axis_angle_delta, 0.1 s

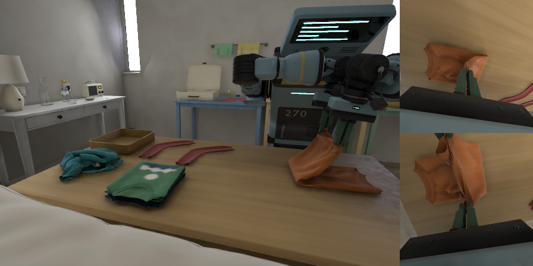R 403 16 152, 12 -14 -98, 7 -99 15, 4. L 542 31 151, -5 -14 -99, 8 -99 14, 4. Base. Camera 1261 -167 354, -92 -29 -27, -30 95 0

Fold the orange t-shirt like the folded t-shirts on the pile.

right position: 0.0 0.0 0.0; gripper: 0.6
left position: 0.1 0.0 0.0; gripper: 0.0
base: 0.0 0.6 0.0
